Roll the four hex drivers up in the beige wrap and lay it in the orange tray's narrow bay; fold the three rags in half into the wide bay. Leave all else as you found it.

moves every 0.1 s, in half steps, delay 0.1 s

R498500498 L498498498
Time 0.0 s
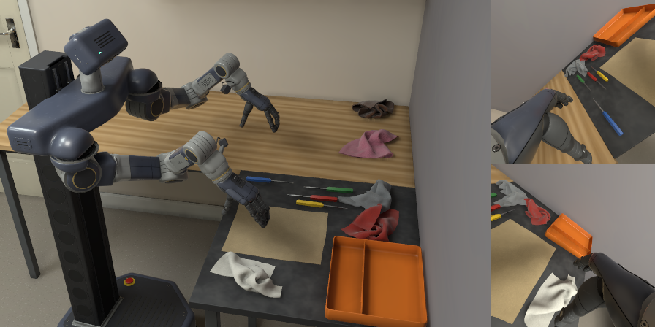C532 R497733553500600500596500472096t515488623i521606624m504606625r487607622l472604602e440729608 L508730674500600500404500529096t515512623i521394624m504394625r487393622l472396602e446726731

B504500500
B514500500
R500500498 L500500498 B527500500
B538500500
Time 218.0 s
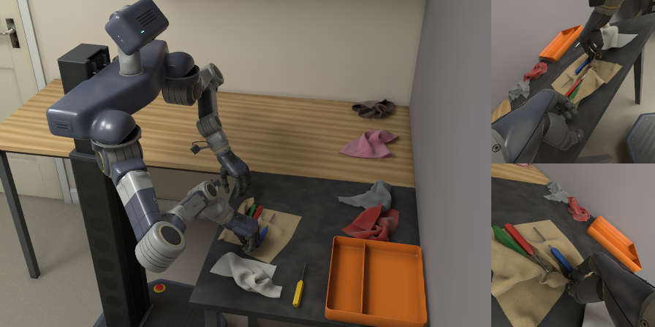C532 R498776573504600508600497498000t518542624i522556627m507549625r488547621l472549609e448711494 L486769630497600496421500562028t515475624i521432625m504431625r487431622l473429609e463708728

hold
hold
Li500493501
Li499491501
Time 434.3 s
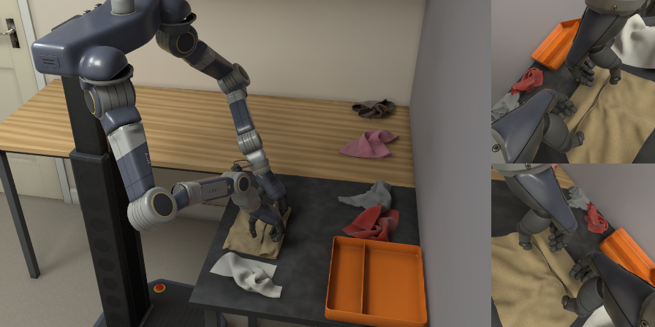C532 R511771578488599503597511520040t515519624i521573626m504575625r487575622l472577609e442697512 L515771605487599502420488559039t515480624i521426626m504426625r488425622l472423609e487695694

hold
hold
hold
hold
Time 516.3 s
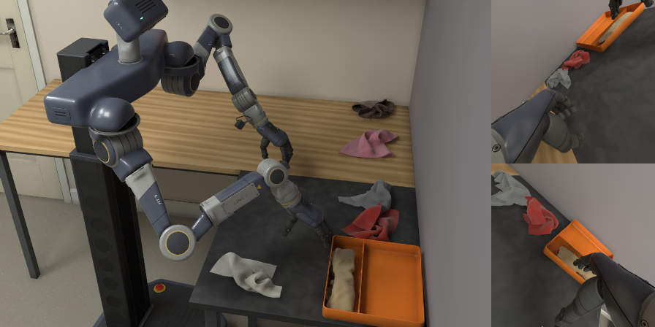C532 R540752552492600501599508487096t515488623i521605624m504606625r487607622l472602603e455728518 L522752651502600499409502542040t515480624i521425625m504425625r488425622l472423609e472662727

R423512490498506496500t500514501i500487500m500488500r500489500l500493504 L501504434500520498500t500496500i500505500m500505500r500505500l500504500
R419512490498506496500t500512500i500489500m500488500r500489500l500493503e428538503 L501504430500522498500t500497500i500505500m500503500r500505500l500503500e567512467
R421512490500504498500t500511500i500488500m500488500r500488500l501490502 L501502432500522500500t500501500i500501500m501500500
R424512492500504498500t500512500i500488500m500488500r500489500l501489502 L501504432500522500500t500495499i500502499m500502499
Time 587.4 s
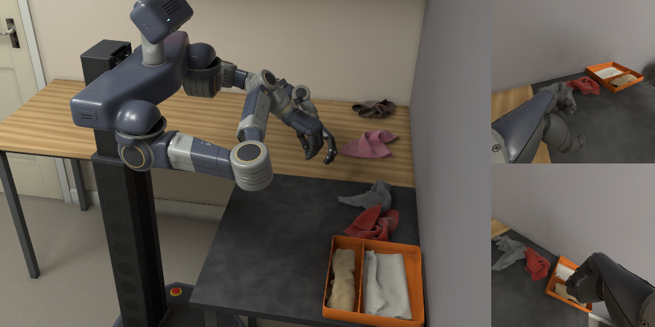C532 R543701586513599496594486470000t513540625i522549625m504550625r487551622l472553609e501671520 L558749651475576440409503541050t515486625i521421625m504421625r488420622l472418609e476701723

hold
hold
hold
hold
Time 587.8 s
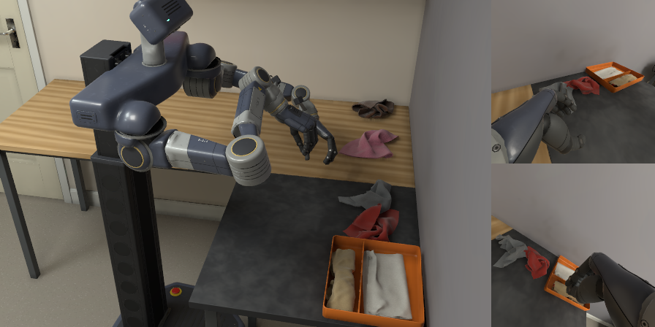C532 R540699586513599496595486472000t513540625i522549625m504550625r487551622l472553609e500667519 L558749651475576440409503541050t515486625i521421625m504421625r488420622l472418609e476701723

hold
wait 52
R516526499502502502500t501503499i500503501e498492500
R534554501502506502500t501499499i501507501m500504500r500504500l500504500e500496500
R540564499502508502500t501491500i501512501m500511500r500511500l500510500e506516506
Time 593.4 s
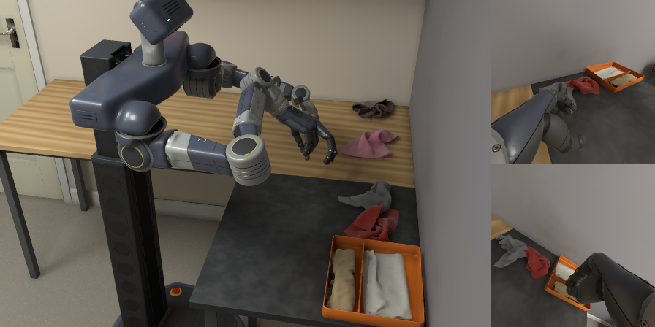C532 R541702586513599496595487471000t514540625i522550625m504550625r487551622l472553609e499667519 L558749651475576440409503541050t515486625i521421625m504421625r488420622l472418609e476701723

R540566501502506502500t500486500i500516500r501510500l501509500e509532511
R538564501502506502500t500488500m500512500r500511500l500507500
R536562501502506502500t500494500m500507500l500507500
R536562501502506502500
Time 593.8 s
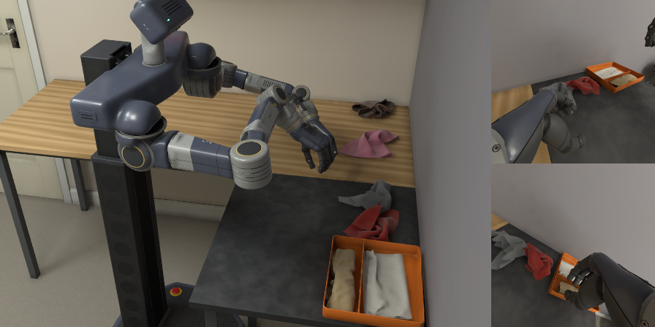C532 R551716586510599496594489466019t514529624i522565626m504561625r488562622l473563609e501672521 L558749651475576440409503541050t515486625i521421625m504421625r488420622l472418609e476701723

R536564501502506502500
R534564501502506502500i499499500
R532564500500506502500t501501500
R532562498500506502500
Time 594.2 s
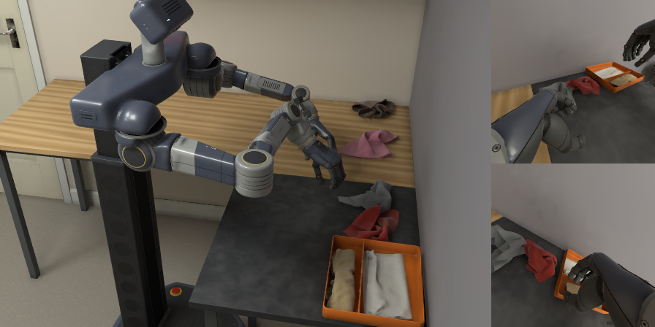C532 R559731587507600497592492462024t514527624i522567626m504566625r487566622l472568609e503681525 L558749651475576440409503541050t515486625i521421625m504421625r488420622l472418609e476701723

R532562500502506502500
R532562500502506502500
R532562500502506502500
R532562500502506502500e504528530
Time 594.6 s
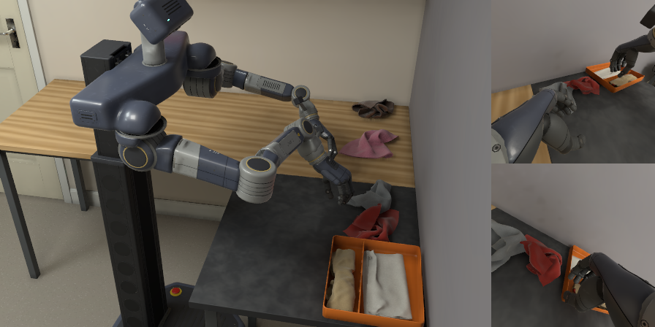C532 R566743587505600497591495458023t515528624i521566626m504566625r487566622l472568609e504689530 L558749651475576440409503541050t515486625i521421625m504421625r488420622l472418609e476701723

R530562500502506500500e505524535
R528562500502508500500e501526534
R528562498502508502500e501530540
R526560498502506502500e499530540
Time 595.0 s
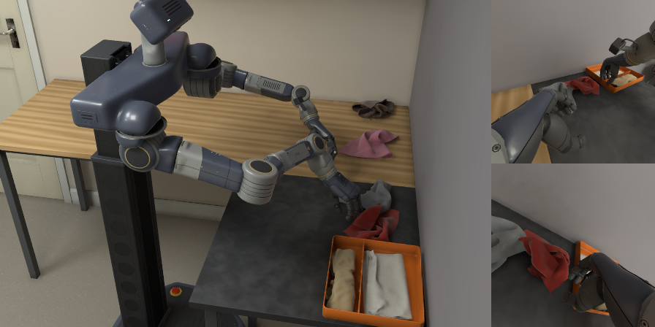C532 R574759588502600498588497453023t515528624i521566626m504566625r487566622l472568609e504695537 L558749651475576440409503541050t515486625i521421625m504421625r488420622l472418609e476701723

R524556500502506500500e497528540
R514534499502504500500e500514528
hold
hold
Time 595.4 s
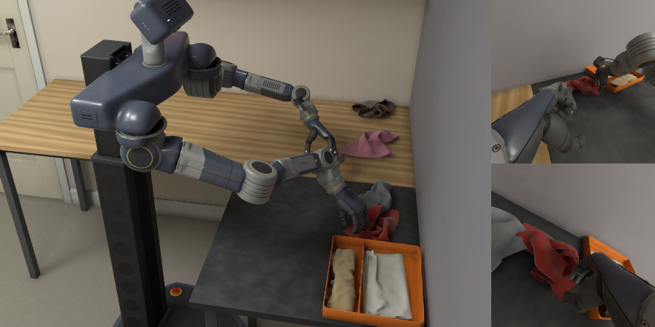C532 R579771588500600499586499449023t515528624i521566626m504566625r487566622l472568609e504700545 L558749651475576440409503541050t515486625i521421625m504421625r488420622l472418609e476701723

hold
R498504500
R498508500
R498510500
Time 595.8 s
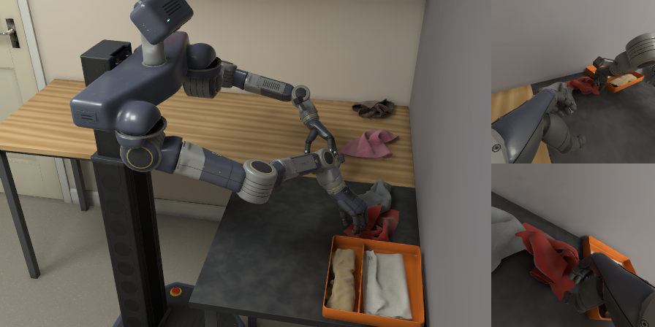C532 R580771588500600499586499449023t515528624i521566626m504566625r487566622l472568609e504700545 L558749651475576440409503541050t515486625i521421625m504421625r488420622l472418609e476701723

R496510498
R496512498
R498512498
R498510500
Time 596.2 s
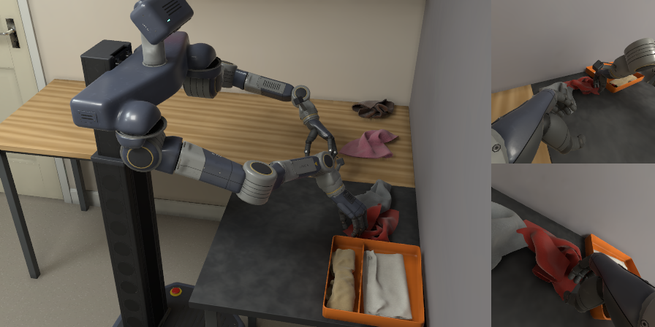C532 R579774588500600499586499449023t515528624i521566626m504566625r487566622l472568609e504701546 L558749651475576440409503541050t515486625i521421625m504421625r488420622l472418609e476701723

R498510500
hold
R496502500
hold
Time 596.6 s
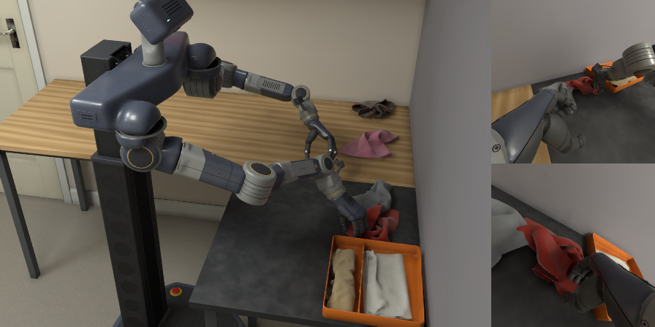C532 R580776588501600499586499449023t515528624i521566626m504566625r487566622l472568609e503702547 L558749651475576440409503541050t515486625i521421625m504421625r488420622l472418610e476701723

Ri500500499
Rt500504500i500494499m500496500r500495500l500495500
Ri500494500m500495500r500494500
Rt500505500i500496500m500495500r500494500l500494500
Rt500504500i500495500m500495500r500494500l500494500
Rt500504500i500495500m500495500r500494500l500494500
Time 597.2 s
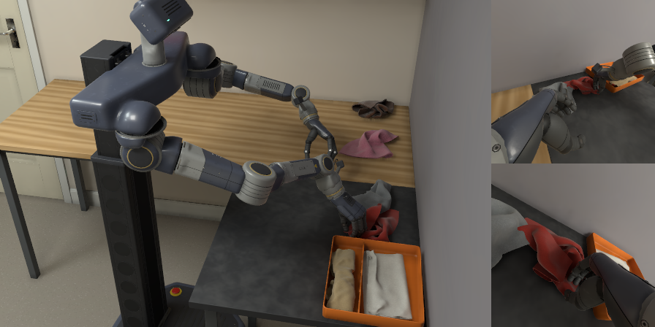C532 R580776588501600500586499449014t515532624i521560625m504561625r487561622l472563609e503702547 L558749651475576440409503541050t515486625i521421625m504421625r488420622l472418609e476701723

Rt500504500i500495500m500495500r500494500l500494500
Rt500504500i500495500m500495500r500494500l501494500
Rt500505500i500495500m500495500r500494500l501494500
Rt500505500i500494500m500495500r500494499l500494500
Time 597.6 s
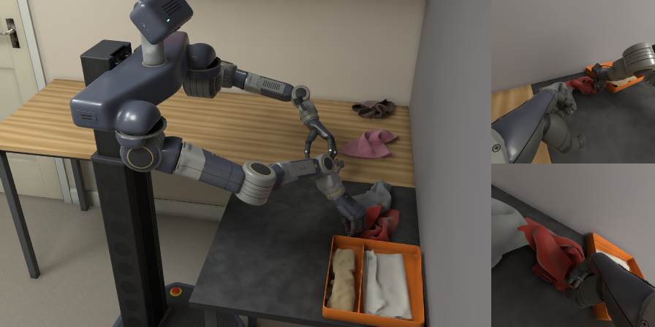C532 R580776588501600500586499449004t515536624i521555626m504555625r487553622l472555610e503702547 L558749651475576440409503541050t515486625i521421625m504421625r488420622l472418609e476701723

Rt500506500i500494499m500495500
Rt500507499i500494498m500494499
Rm500498499
Rt501515495i499490497m500496498
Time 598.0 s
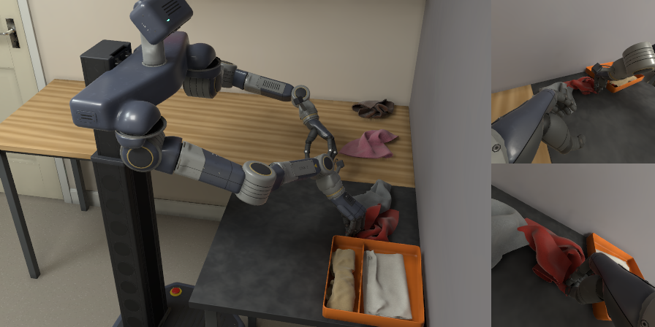C532 R580776588501600500586499449000t515537626i521551626m504550626r487547621l472549610e503702547 L558749651475576440409503541050t515486625i521421625m504421625r488420622l472418609e476701723

Rt503523491i498487495m501495497
Rt503524490i498486494m501494497
Rt503524490
hold
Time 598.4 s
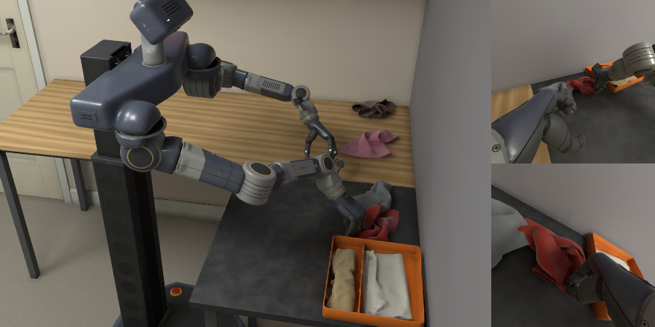C532 R580776588501600500586499449000t514539625i520550625m504550626r487547621l472549610e503702547 L558749651475576440409503541050t515486625i521421625m504421625r488420622l472418609e476701723

hold
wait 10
R496494498
R494484498
R494476500
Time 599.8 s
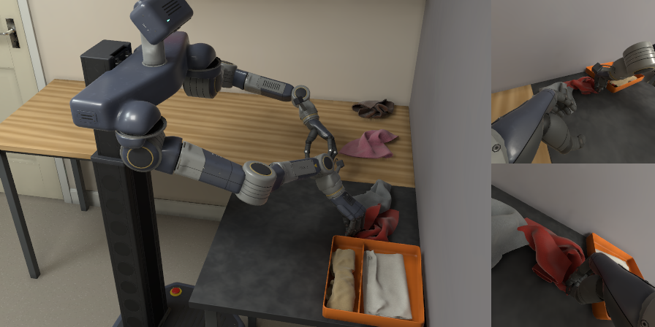C532 R579776588500600499586499449000t514539625i521550626m504550626r487547621l472549610e503702546 L558749651475576440409503541050t515486625i521421625m504421625r488420622l472418610e476701723

R494474500
R492472499
R492472499
R490472501500498500500
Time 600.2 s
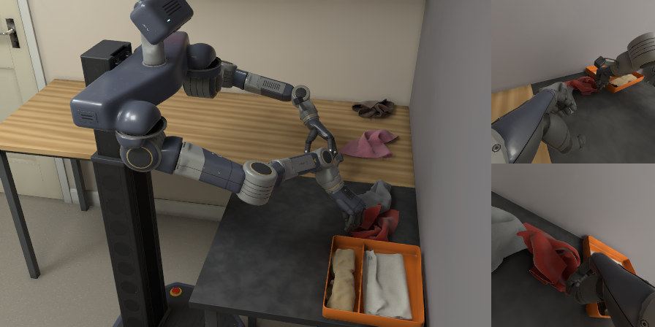C532 R578770588501600499586499449000t514539625i521550626m504550626r487547621l472549610e504700544 L558749651475576440409503541050t515486625i521421625m504421625r488420622l472418609e476701723

R490470501500498498500e505482490
R490468499498498498500
R488466501498498498500
R486466503500496498500
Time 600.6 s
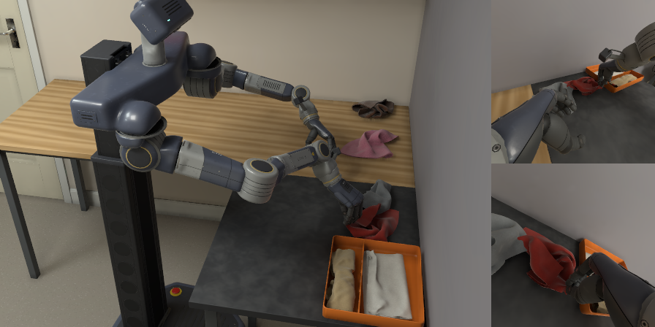C532 R577763589502600499587498451000t514539625i521550626m504550626r487547621l472549610e505697541 L558749651475576440409503541050t515486625i521421625m504421625r488420622l472418609e476701723

R486468501500496498500
R490480499
R496492500
hold
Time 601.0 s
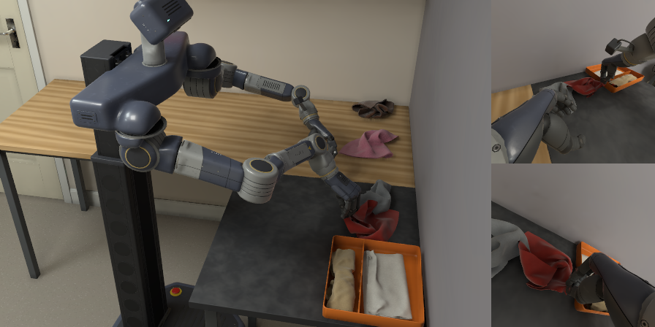C532 R575758589503600499588497452000t514539625i521550626m504550626r487547621l472549610e505695538 L558749651475576440409503541050t515486625i521421625m504421625r488420622l472418609e476701723

hold
hold
R494482500
R490468501498498498500
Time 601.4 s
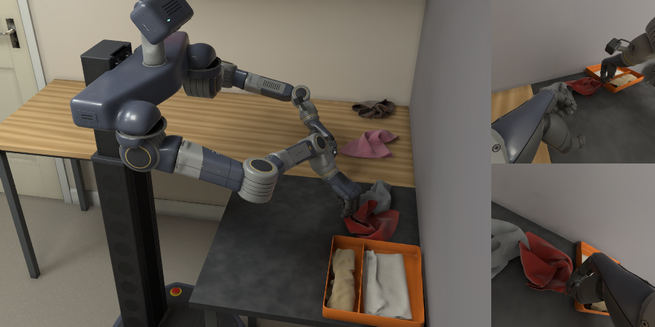C532 R575758589503600499588497452000t514539625i521550626m504550626r487547621l472549610e505694538 L558749651475576440409503541050t515486625i521421625m504421625r488420622l472418609e476701723

R488462501
R486464501500498500500e503480492
R486462499500498500500e503480492
R486462499e501480490
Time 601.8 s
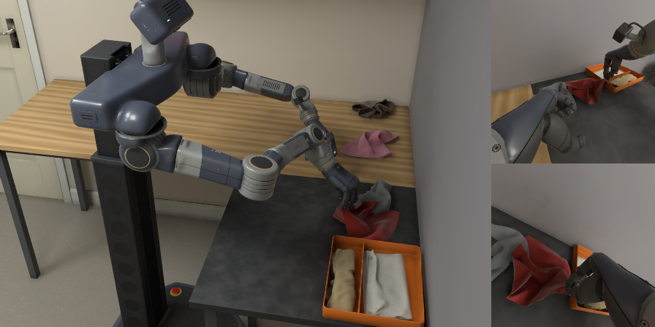C532 R572750590504600498588496454000t514539625i521550626m504550626r487547621l472549610e505691536 L558749651475576440409503541050t515486625i521421625m504421625r488420622l472418609e476701723

R486460501500498498500
R484460501500496498500
R482460501
R482460499498496500500
